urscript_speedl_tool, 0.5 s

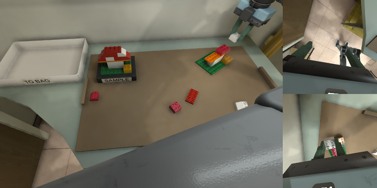R 401 345 505, -1 100 2, 48 2 -87, 30. L -421 317 -5, 0 100 0, 94 0 34, 110. Base. Head -20 58. Camera 453, 0 85 53, 100 0 0

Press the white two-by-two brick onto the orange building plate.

speedl(in_tool([-0.193, 0.029, 0.003, -0.01, 0.00, -0.18]), a=5) # right
rq_move(255) # right
speedl(in_tool([0.000, 0.000, 0.000, 0.00, 0.00, 0.00]), a=5) # left
rq_move(0) # left
set_base([0.000, 0.000, 0.000])
set_head([0.00, 0.00])
